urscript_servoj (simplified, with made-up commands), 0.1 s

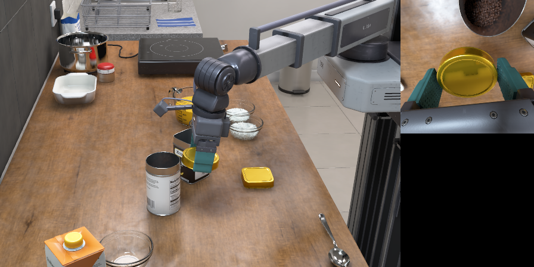R joints -43 135 135 -5 -84 44, 561 464 157, 14 2 -99, -1 -100 -2, 83. Torso joints 768. Camera 665 1523 738, -9 -89 -44, -100 9 2
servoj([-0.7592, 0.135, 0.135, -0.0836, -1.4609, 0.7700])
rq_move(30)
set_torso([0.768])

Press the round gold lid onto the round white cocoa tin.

servoj([-0.6685, 0.144, 0.144, -0.1393, -1.4028, 0.6836])
rq_move(57)
